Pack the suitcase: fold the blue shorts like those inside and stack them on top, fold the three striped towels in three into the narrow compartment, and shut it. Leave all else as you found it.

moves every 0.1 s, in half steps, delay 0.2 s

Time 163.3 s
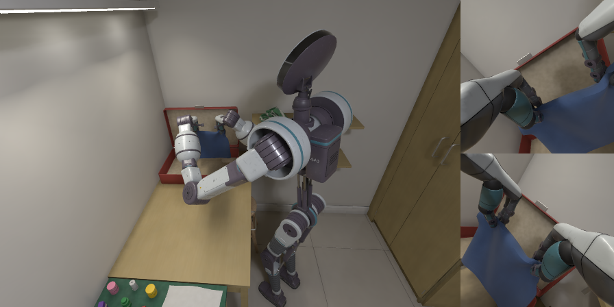C534 R476680583490593536464463586003t522540654i530563655m505564655e577715545 L432680586500593538503538407003t520460653i532437655m506436655e449695443

R517514563508500500500 L515514563510500500500
R515520563508500500500 L515518561510500500500
R514528558510498500500e549500521 L514526556510500500500
R513536552510498500500e552502516 L511536550510500500500
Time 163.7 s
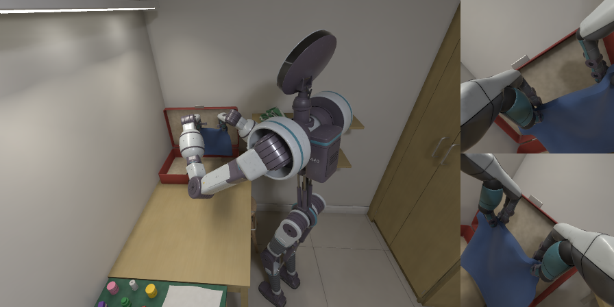C534 R479683599490590542464457583003t522540654i530563655m505564655e586715551 L436683603501590544504544410003t520459653i532436655m506436655e455696456

R509550531508500500500e545510500 L508548530508498500500
R504560509e538516486 L502556511506498499500
R500564492 L500564490
R497558479 L497558477500500502500
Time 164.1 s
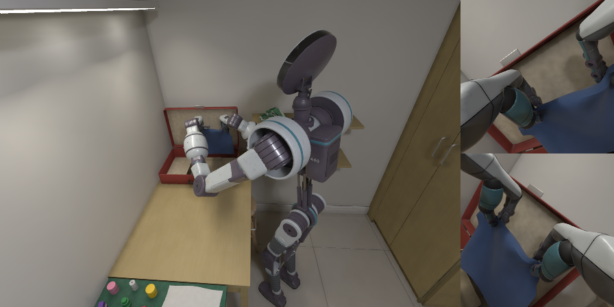C534 R481692607491588546464453581003t522540654i530563655m505564655e594715553 L437691610501587549504549413003t520459653i532436655m506436655e460698459

R497544460498500502500 L495542460498500502500
R496534446494500501500 L495532448496500501500
R495532439494500501500 L495532441492500500500
R494536443492500500500e503516470 L494534443492500500500
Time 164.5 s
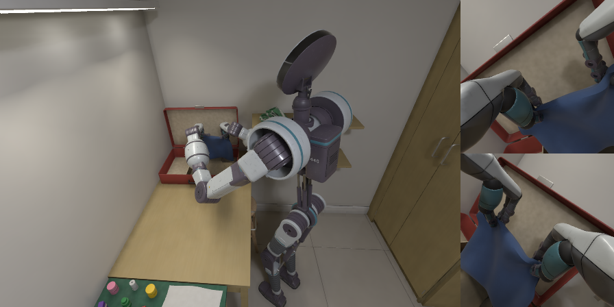C534 R480704599490589545464455582003t522540654i530563655m505564655e598721545 L437704602500588547504547412003t520459653i532436655m506436655e462704449

R496538452492500500500 L494536452492502500500
R496534462494500501500 L496532462492502500500
R496528470494500499500 L498526473
R498518481496500499500 L498518481496500499500
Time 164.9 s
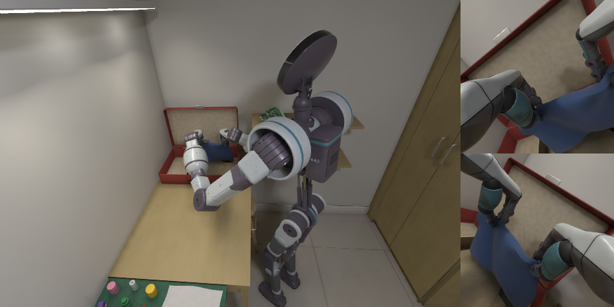C534 R479712588489591540464459584003t522540654i530563655m505564655e599724538 L436712591500591542503542409003t520459653i532436655m506436655e461706440

R500506492 L498508489
R501502496
L500502500
hold
